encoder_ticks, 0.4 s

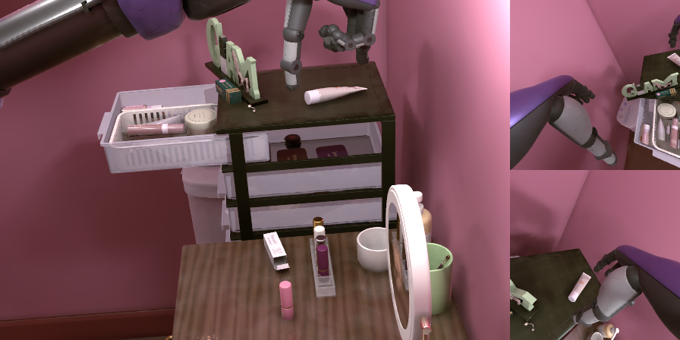R joints -55 135 57 97 74 -60 70, 897 -406 173, 2 0 -100, 98 -22 2, 88, tips 38 -1 218, 37 165 220, 10 62 126, -16 58 116, -33 54 120. L joints 108 25 -75 102 70 -99 72, 761 83 343, 0 0 -100, -100 0 0, 168, tips 26 19 216, 37 -182 218, 7 -183 219, -22 -184 213, -49 -181 180. Torso joints 416. Camera -171 -1313 765, 59 63 -50, 70 -71 -9
1420,3581,2701,3151,2888,1363,2843,88,38,-1,218,37,165,220,10,62,126,-16,58,116,-33,54,120,3272,2334,1197,3208,2841,925,2872,168,26,19,216,37,-182,218,7,-183,219,-22,-184,213,-49,-181,180,416

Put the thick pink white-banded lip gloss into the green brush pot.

1492,3486,2684,3307,2902,1383,2768,88,38,-1,218,37,165,220,10,62,127,-16,58,117,-31,55,116,3271,2335,1197,3210,2840,926,2873,168,26,19,216,37,-182,218,7,-183,219,-22,-184,213,-49,-181,180,417
